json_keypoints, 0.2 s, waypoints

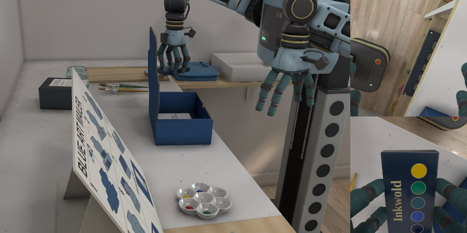R 443 -79 125, 0 -1 -100, -42 91 -1, 49, tips 19 -31 130, 19 34 131, -19 34 131, -19 -31 131. L 295 440 178, -1 3 -100, 94 34 0, 112, tips 18 66 131, 19 -66 131, -19 -66 131, -19 67 131. Base. Camera 765 1214 486, -24 -89 -38, -97 24 5
{"right": {"points": [443.1, -77.8, 244.9, 457.5, -110.0, 125.2, 428.6, -47.5, 124.7], "thumb": [18.6, -30.9, 130.4], "index": [18.6, 34.2, 131.0], "middle": [-18.6, 34.0, 131.0], "ring": [-18.6, -31.1, 130.7]}, "left": {"points": [295.9, 436.2, 297.6, 356.8, 462.4, 177.9, 233.1, 417.1, 177.5], "thumb": [18.2, 66.5, 131.5], "index": [18.6, -66.1, 131.1], "middle": [-18.6, -66.3, 131.3], "ring": [-18.6, 66.5, 131.2]}, "base": [0.0, 0.0, 0.000]}

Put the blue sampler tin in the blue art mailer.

{"right": {"points": [447.3, -7.8, 246.4, 453.0, -34.4, 126.4, 442.8, 19.0, 126.4], "thumb": [18.6, -14.0, 126.4], "index": [18.6, 6.4, 123.4], "middle": [-18.6, 6.2, 123.5], "ring": [-18.6, -5.2, 123.7]}, "left": {"points": [295.9, 436.3, 297.6, 356.5, 462.4, 177.8, 233.0, 417.1, 177.6], "thumb": [18.2, 66.4, 131.5], "index": [18.6, -66.0, 131.2], "middle": [-18.6, -66.2, 131.3], "ring": [-18.6, 66.4, 131.2]}, "base": [0.2, 0.0, 0.000]}
